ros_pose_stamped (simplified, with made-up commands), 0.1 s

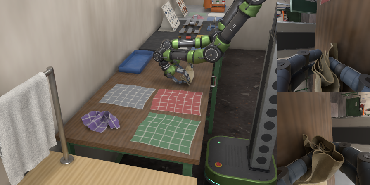R 410 -125 876, -91 1 -41, -41 0 91, 7, tips 0 -12 144, 12 12 146, -12 12 146. L 412 97 875, -91 1 -41, 41 -1 -91, 5, tips 0 11 143, 12 -11 146, -12 -12 146. Base. Camera 252 1702 1585, 26 -86 -45, -96 -28 -3
right_pose: {position: {x: 0.4102, y: -0.1249, z: 0.8757}, orientation: {x: 0.589, y: -0.597, z: -0.389, w: 0.382}}
right_gripper: {position: 0.0074}
right_thumb: {thumb_x: 0.0000, thumb_y: -0.0123, thumb_z: 0.1442}
right_index: {index_x: 0.0115, index_y: 0.0123, index_z: 0.1461}
right_middle: {middle_x: -0.0115, middle_y: 0.0121, middle_z: 0.1457}
left_pose: {position: {x: 0.4124, y: 0.0970, z: 0.8753}, orientation: {x: -0.598, y: -0.589, z: 0.382, w: 0.387}}
left_gripper: {position: 0.0051}
left_thumb: {thumb_x: 0.0000, thumb_y: 0.0107, thumb_z: 0.1431}
left_index: {index_x: 0.0115, index_y: -0.0111, index_z: 0.1456}
left_middle: {middle_x: -0.0115, middle_y: -0.0120, middle_z: 0.1459}
base: {forward: 0.0000, left: 0.0000, turn_left: 0.000}

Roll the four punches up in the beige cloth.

right_pose: {position: {x: 0.4102, y: -0.1250, z: 0.8752}, orientation: {x: 0.589, y: -0.597, z: -0.389, w: 0.382}}
right_gripper: {position: 0.0274}
right_thumb: {thumb_x: 0.0000, thumb_y: -0.0244, thumb_z: 0.1458}
right_index: {index_x: 0.0115, index_y: 0.0203, index_z: 0.1466}
right_middle: {middle_x: -0.0115, middle_y: 0.0208, middle_z: 0.1469}
left_pose: {position: {x: 0.4124, y: 0.0971, z: 0.8743}, orientation: {x: -0.597, y: -0.589, z: 0.383, w: 0.388}}
left_gripper: {position: 0.0275}
left_thumb: {thumb_x: 0.0000, thumb_y: 0.0244, thumb_z: 0.1457}
left_index: {index_x: 0.0115, index_y: -0.0213, index_z: 0.1469}
left_middle: {middle_x: -0.0115, middle_y: -0.0206, middle_z: 0.1465}
base: {forward: 0.0001, left: 0.0002, turn_left: 0.000}
